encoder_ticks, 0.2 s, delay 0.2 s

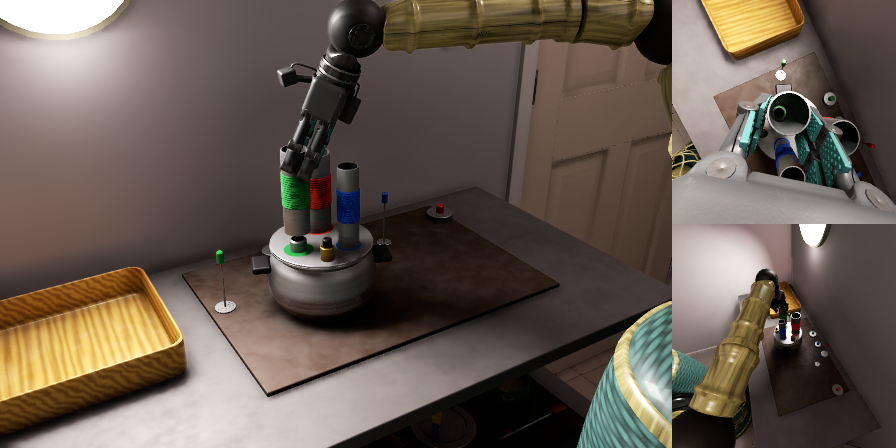R joints 143 26 62 94 128 66 20, 742 17 303, 31 24 -92, 60 -80 0, 44. Torso joints 403. Base. Camera -68 653 702, 67 -59 -45, -66 -75 -2
3673,2342,2752,3119,3506,2801,2280,44,403,0,0,2048

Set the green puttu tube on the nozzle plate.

3669,2344,2747,3131,3498,2788,2287,29,403,0,0,2048
